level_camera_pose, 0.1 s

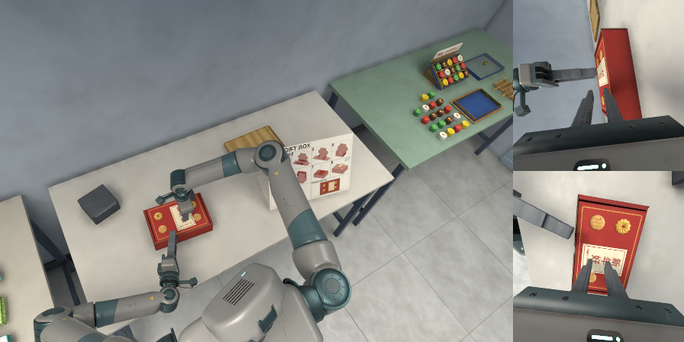R -134 1330 657, 0 100 1, -42 -1 91, 30. L -164 1331 560, -7 20 98, 9 98 -19, 24. Base. Camera 1438, 10 83 56, 99 -12 0
R466832414500600501458499591030 L459833390493520598509598481024 B500500500

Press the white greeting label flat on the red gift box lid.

R468836411500600500458500591030 L443831384493520598509598481024
